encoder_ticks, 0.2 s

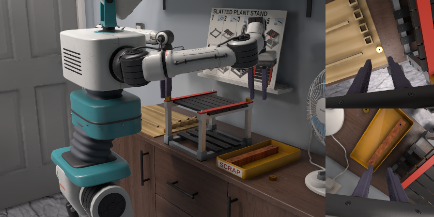R joints 99 36 -87 80 -88 95 10, 563 -212 246, 11 1 -99, -55 83 -5, 34. L joints 99 51 -97 112 -85 88 -126, 422 218 173, -1 0 -100, -12 -99 0, 42. Torso joints 388. Base. Camera -528 -1361 642, 49 83 -27, 86 -51 -2
3171,2456,1059,2953,1042,3123,2163,34,3169,2627,948,3321,1084,3051,613,42,388,0,0,2048

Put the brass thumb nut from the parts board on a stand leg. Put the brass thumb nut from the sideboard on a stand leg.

3169,2522,1068,2992,1053,3144,1852,34,3114,2626,911,3320,1020,2987,697,42,387,0,0,2048
